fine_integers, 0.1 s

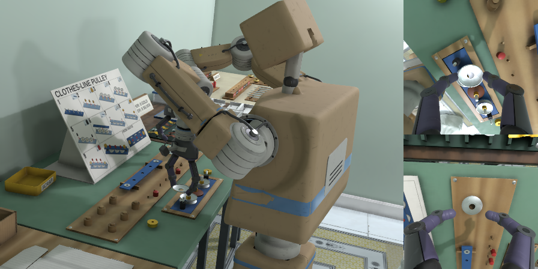R 505 -248 45, 0 0 -100, -98 -19 0, 52, tips 0 -35 133, 0 34 133. L 284 68 54, 1 0 -100, 97 -24 1, 44, tips 0 30 146, 0 -31 146. Base. Camera -325 1147 635, 44 -84 -32, -87 -49 9
50515,-24772,4478,24226,-19996,4,5184,0,-3460,13284,0,3384,13293,28366,6793,5431,24708,19351,65,4430,0,3030,14616,0,-3060,14634,0,0,0

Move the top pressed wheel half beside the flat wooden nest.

50527,-24777,4479,24217,-19992,15,5174,0,-3500,13256,0,3463,13293,28592,9516,5323,26158,17357,56,2828,0,1852,14324,0,-1393,14186,13,1,0
